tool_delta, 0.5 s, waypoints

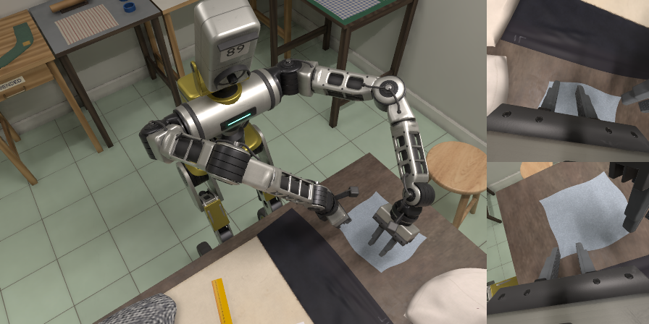R 223 1086 623, 49 84 21, 40 0 -92, 32. L 304 1086 514, -38 89 -26, -56 0 83, 32. Base. Camera 1952, -6 79 61, 100 8 0

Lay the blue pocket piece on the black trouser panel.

R505500523492505512501 L491493514507504488501 B500500500
